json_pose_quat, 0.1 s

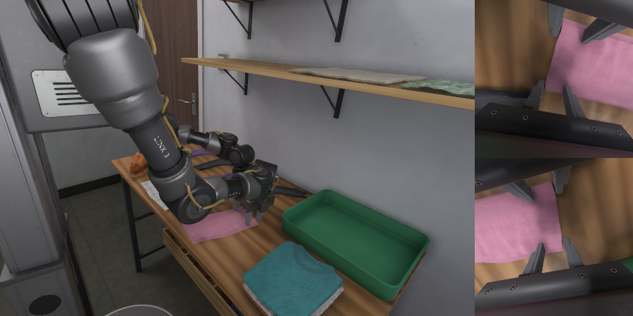R 490 -75 15, -1 14 -99, 100 1 -1, 37. L 493 21 14, -1 -9 -100, -100 -2 1, 37. Base. Camera 57 -663 585, 47 78 -41, 87 -49 5
{"right": {"position": [0.490, -0.075, 0.015], "rotation": [0.055, -0.700, -0.710, -0.046], "gripper": 0.037}, "left": {"position": [0.493, 0.021, 0.014], "rotation": [0.035, 0.713, -0.700, 0.026], "gripper": 0.037}, "base": [0.000, 0.000, 0.000]}

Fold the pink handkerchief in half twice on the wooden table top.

{"right": {"position": [0.490, -0.075, 0.013], "rotation": [0.054, -0.701, -0.710, -0.045]}, "left": {"position": [0.493, 0.021, 0.012]}}
